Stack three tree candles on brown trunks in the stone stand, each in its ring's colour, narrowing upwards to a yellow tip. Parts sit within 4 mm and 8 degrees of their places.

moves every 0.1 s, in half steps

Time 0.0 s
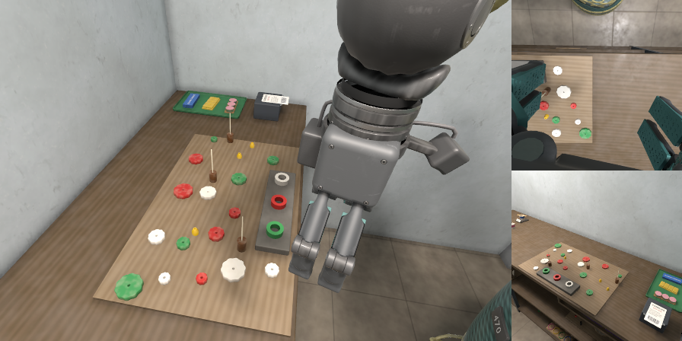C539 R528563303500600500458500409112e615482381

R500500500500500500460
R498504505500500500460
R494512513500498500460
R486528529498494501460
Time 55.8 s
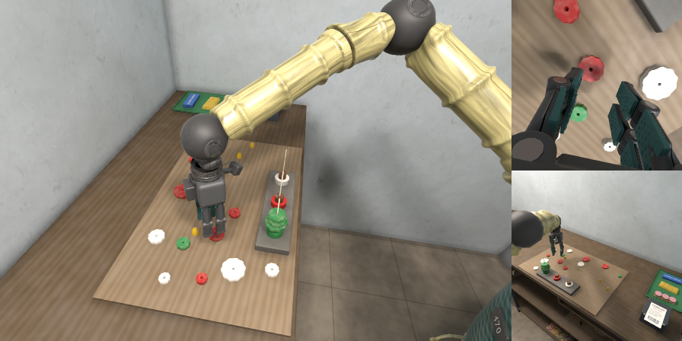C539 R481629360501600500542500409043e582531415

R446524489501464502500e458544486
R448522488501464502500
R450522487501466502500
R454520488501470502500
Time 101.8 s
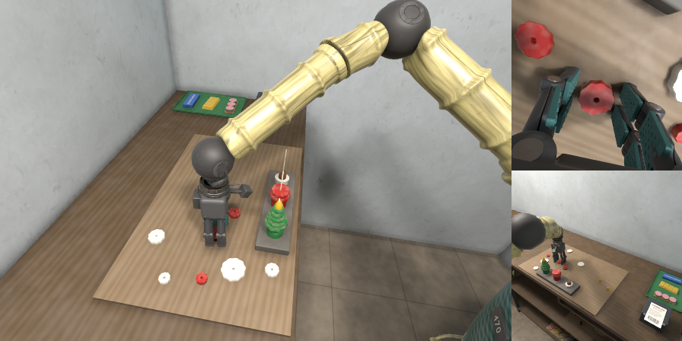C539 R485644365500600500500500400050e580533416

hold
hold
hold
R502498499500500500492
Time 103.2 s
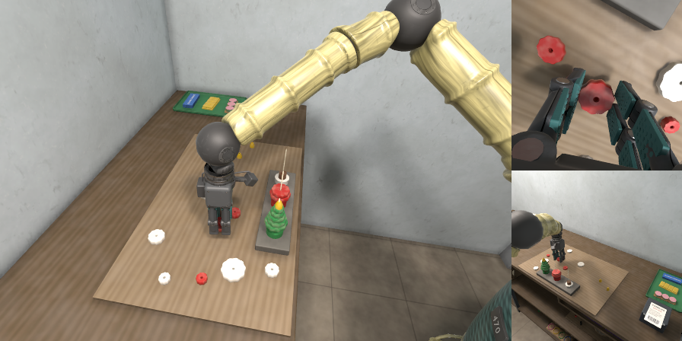C539 R489634367500600500500500400039e587528418

R564424542500508500500e581458541
R570428546499510498500e586464544
R570430548499510498500e586466539
R572428547499510498500e589468536
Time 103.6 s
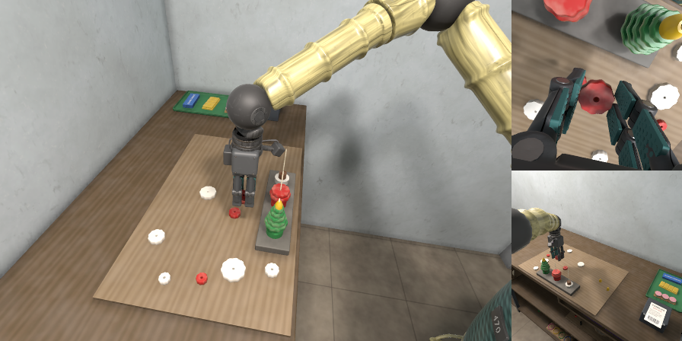C539 R502620376499600500494500400039e605519427

R572428547501510497500e590470533
R574438546501510497500e590476531
R571452543e584484529
R560476532499504498500e568494525
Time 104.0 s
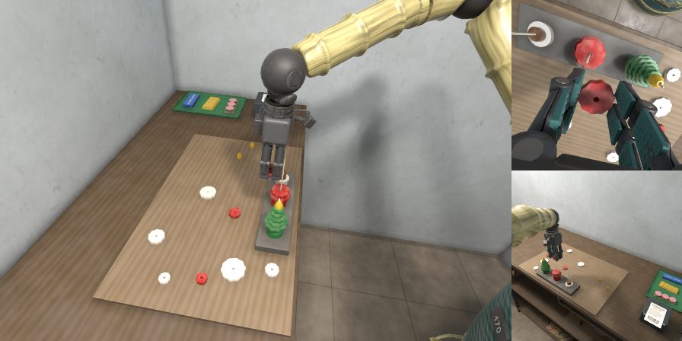C539 R520605387499600500487500401039e625514434

R545496521e544502519
R526508511502502499500e524504512
R515512505
hold
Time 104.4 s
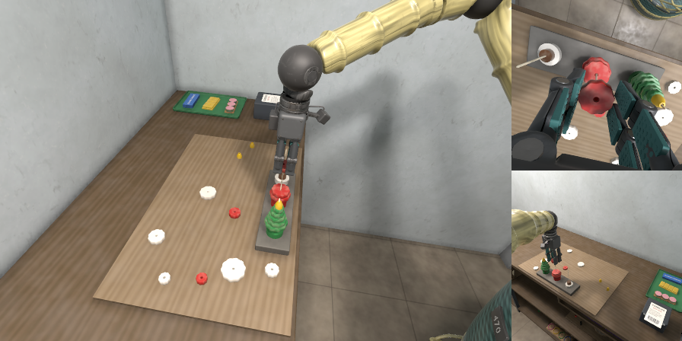C539 R526605390500600500486500401039e632514437

R502502499
hold
hold
R499508498
R499516498
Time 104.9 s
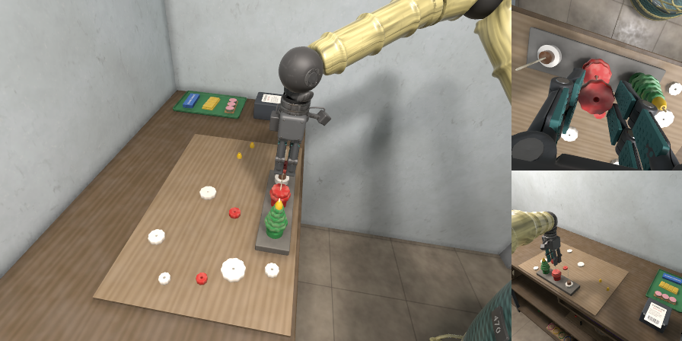C539 R527606390500600500485500401039e632515437

R500526500
R500534500
R500548500
R499558498e480520508
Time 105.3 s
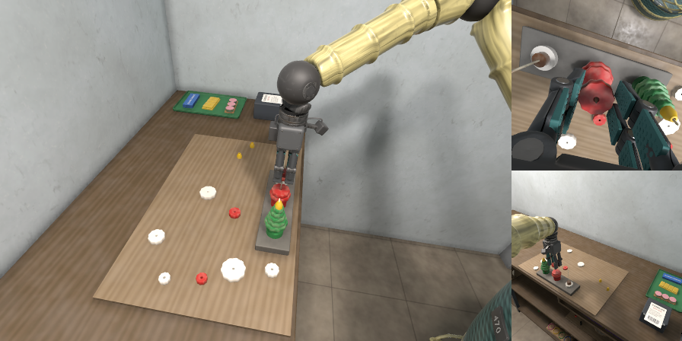C539 R527614390500600500486500401039e629516438

R499552498e482522509
R500538500
R502524499
R501514497
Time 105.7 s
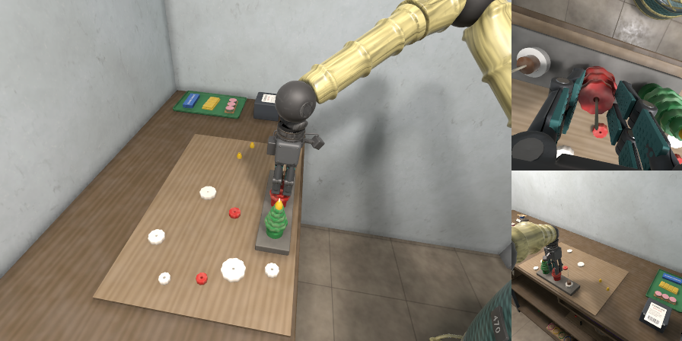C539 R527623390500600500485500401039e626519439

R499506498
R500502500
hold
hold
